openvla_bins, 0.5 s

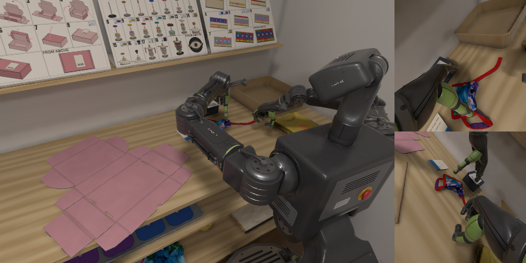R 307 -34 1175, -10 80 60, -79 -42 44, 16, tips 17 25 107, 17 67 108, 6 44 74, -10 40 66, -21 39 60. L 136 -107 1218, 11 84 54, -1 54 -84, 96, tips 15 10 124, 22 -117 119, 4 -123 122, -16 -134 108, -36 -120 89. Base. Camera 1466, 2 -82 -57

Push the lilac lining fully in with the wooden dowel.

127 141 112 120 169 148 27 128 130 128 129 125 128 128 129 128 128 128 128 128 128 129 128 128 128 128 128 128 254 128 128 128 128 128 128 128 128 128 128 128 128 128 128 128 128 128 128
